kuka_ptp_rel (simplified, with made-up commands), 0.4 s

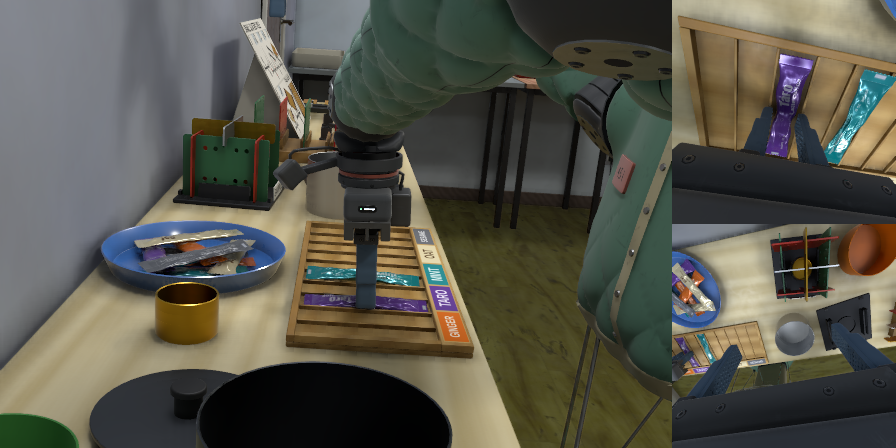R joints 138 57 -111 114 121 -98 55, 614 -293 310, 0 0 -100, 0 -100 0, 110. L joints 116 45 -113 138 -77 75 -99, 493 123 25, -5 1 -100, -9 -100 0, 29. Torso joints 449. Camera 579 915 328, -6 -96 -28, -100 4 6

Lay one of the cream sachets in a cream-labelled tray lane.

L: PTP_REL {A1 1.01, A2 0.19, A3 1.26, A4 -0.27, A5 2.01, A6 1.05, A7 -0.25}
